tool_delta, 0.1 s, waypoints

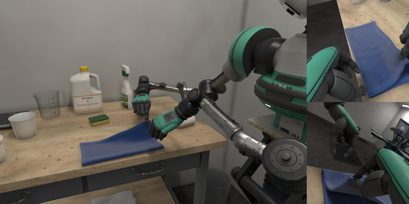R -31 374 817, 9 88 -47, -11 -47 -88, 0, tips 14 40 124, 17 51 126, 7 45 63, -10 43 55, -22 42 51. L 18 386 715, -17 89 43, 93 0 36, 14, tips 15 -26 124, 15 -67 125, 7 -43 74, -10 -40 66, -21 -40 60. Camera 469, 0 33 94, 100 1 0

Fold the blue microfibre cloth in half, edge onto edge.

R504533497499500501501t508544471i511455467m500500500r500500500l501500501 L500500500500500500501t500500500i500500500m500500500r500500499l500500500
